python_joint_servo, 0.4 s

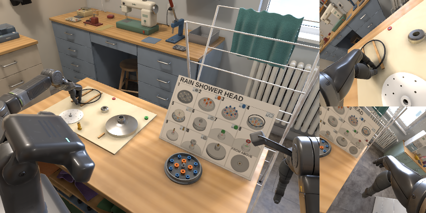R joints 109 49 -58 87 -101 96 -158, 557 -275 255, 0 0 -100, 97 24 0, 96, tips 15 -12 123, 21 106 124, 4 106 125, -13 107 122, -28 104 102. L joints 111 87 -100 62 93 -55 -6, 463 714 25, 0 0 -100, -94 -34 0, 0, tips 15 -39 125, 17 -56 127, 6 -43 74, -10 -40 66, -21 -39 59. Torso joints 192. Base. Camera 61 -323 748, 57 58 -58, 73 -68 3
right.servo_j([1.900, 0.853, -1.015, 1.527, -1.754, 1.678, -2.752])
right.gripper.move(0.096)
right.move_thumb(0.015, -0.012, 0.123)
right.move_index(0.021, 0.106, 0.124)
right.move_middle(0.004, 0.106, 0.125)
right.move_ring(-0.013, 0.107, 0.122)
right.move_little(-0.028, 0.104, 0.102)
left.servo_j([1.936, 1.510, -1.751, 1.085, 1.623, -0.964, -0.099])
left.gripper.move(0.000)
left.move_thumb(0.015, -0.039, 0.125)
left.move_index(0.017, -0.056, 0.127)
left.move_middle(0.006, -0.043, 0.074)
left.move_ring(-0.010, -0.040, 0.066)
left.move_little(-0.021, -0.039, 0.059)
torso.move(0.192)
base.move(0.000, 0.000, 0.000)

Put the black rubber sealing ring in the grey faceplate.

right.servo_j([1.900, 0.855, -1.015, 1.528, -1.753, 1.678, -2.752])
left.servo_j([1.984, 1.500, -1.694, 1.074, 1.577, -1.061, -0.099])
left.move_thumb(0.016, -0.051, 0.120)
left.move_index(0.018, -0.042, 0.121)
left.move_middle(0.006, -0.043, 0.071)
left.move_ring(-0.010, -0.040, 0.063)
left.move_little(-0.020, -0.039, 0.056)
